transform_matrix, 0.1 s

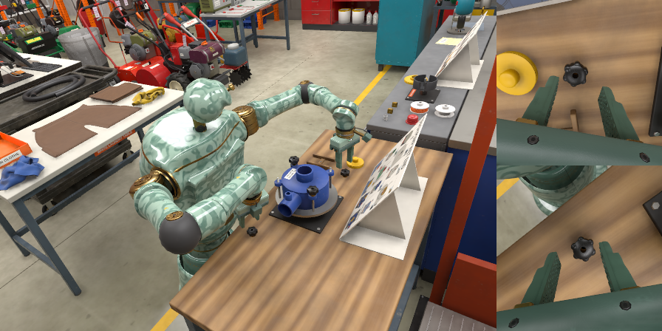R 318 -63 922, -24 10 -97, 39 92 -1, 47. L 466 366 920, 1 -1 -100, -33 -94 1, 48. Base. Camera 879 -692 1717, -53 63 -57, 81 57 -13
right matrix: -0.888 0.391 -0.241 0.318 0.379 0.921 0.097 -0.063 0.260 -0.005 -0.966 0.922; gripper: 0.047
left matrix: 0.943 -0.332 0.008 0.466 -0.332 -0.943 -0.011 0.366 0.011 0.008 -1.000 0.920; gripper: 0.048
base: 0.000 0.000 0.000

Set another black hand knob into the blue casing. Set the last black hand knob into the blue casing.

right matrix: -0.891 0.382 -0.244 0.320 0.370 0.924 0.094 -0.062 0.261 -0.007 -0.965 0.901
left matrix: 0.952 -0.306 0.003 0.467 -0.306 -0.952 -0.009 0.370 0.006 0.007 -1.000 0.898
